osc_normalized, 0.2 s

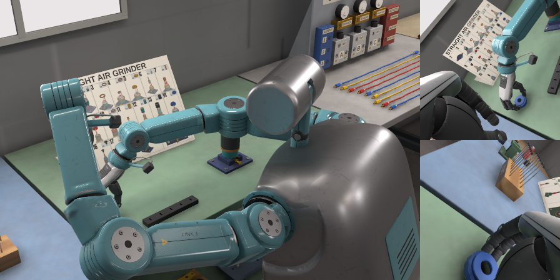R 626 175 20, 1 0 -100, 44 90 0, 39, tips 16 19 124, 23 73 125, 6 73 125. L 490 329 292, 0 0 -100, -71 71 0, 3, tips 15 -34 124, 16 -60 126, 6 -44 74. Base. Camera -256 964 861, 50 -73 -48, -83 -56 -1

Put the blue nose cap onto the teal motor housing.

[-0.036, -0.122, 0.142, -0.001, 0.000, 0.113, 0.49, -0.004, -0.009, 0.007, 0.000, 0.000, 0.000, 0.002, -0.007, 0.001, 0.000, 0.000, 0.000, 0.000, 0.000, 0.000, 0.93, 0.000, 0.000, 0.000, 0.000, 0.000, 0.000, 0.000, 0.000, 0.000, 0.000, 0.000, 0.000]
